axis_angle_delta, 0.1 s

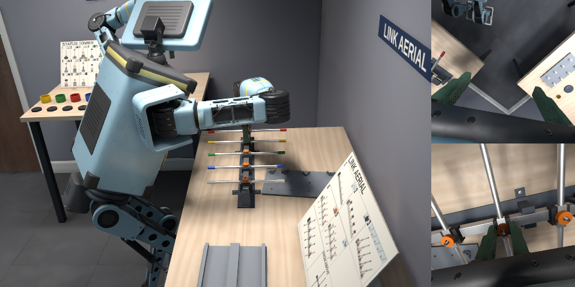R 430 -90 856, 0 0 -100, 50 87 0, 24. L 289 356 1136, 0 0 -100, 0 100 0, 110. Base. Camera -296 -1437 1628, 36 81 -46, 90 -43 -7

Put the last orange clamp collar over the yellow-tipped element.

right position: 0.0 0.0 -0.2; rotation: 0.61 0.61 0.51 0.1; gripper: 3.0
left position: 0.0 0.0 0.0
base: 0.0 0.0 0.0
